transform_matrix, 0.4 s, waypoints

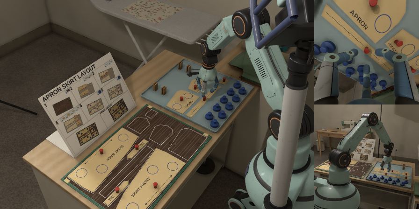R 432 -252 70, -1 0 -100, 26 -97 0, 48, tips 0 -32 146, 28 16 147, -27 16 146. Base. Camera -141 919 1126, 45 -60 -67, -80 -60 0
matrix: 0.965 0.261 -0.005 0.432 0.261 -0.965 0.002 -0.252 -0.005 -0.003 -1.000 0.070; gripper: 0.048; thumb: 0.000 -0.032 0.146; index: 0.028 0.016 0.147; middle: -0.027 0.016 0.146
base: 0.000 0.000 0.000

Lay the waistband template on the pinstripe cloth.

matrix: 0.965 0.262 -0.005 0.432 0.262 -0.965 0.001 -0.252 -0.005 -0.003 -1.000 0.059; gripper: 0.039; thumb: 0.000 -0.028 0.146; index: 0.024 0.013 0.147; middle: -0.023 0.014 0.146
